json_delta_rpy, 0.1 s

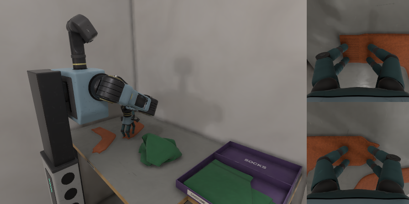R 375 102 19, 0 0 -100, -91 -41 0, 43, tips 19 -29 131, 19 30 131, -19 30 131, -19 -30 131. L 555 336 19, 0 0 -100, -16 -99 0, 43, tips 19 30 131, 19 -30 131, -19 -30 131, -19 30 131. Base. Camera -284 -859 574, 66 70 -27, 72 -69 -3

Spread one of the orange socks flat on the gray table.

{"right": {"position": {"x": 0.2, "y": -0.6, "z": -2.8}}, "left": {"position": {"x": -0.1, "y": 0.1, "z": -1.8}, "grip": 0.40}}
